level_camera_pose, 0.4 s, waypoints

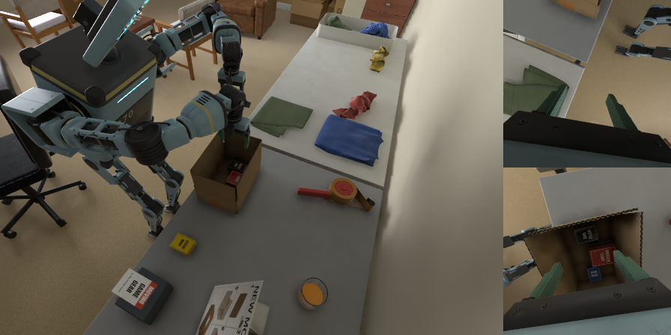R -48 701 698, 1 100 1, 93 -1 -36, 94. L -67 673 961, 0 100 0, -96 0 28, 74. Base. Camera 905, 2 78 63, 100 -3 0
R488675425501600501593499464094 L483668490500600500404500528074 B500500500

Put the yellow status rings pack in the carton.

R477669410501600501592499460094 L481668474500600500404500529100
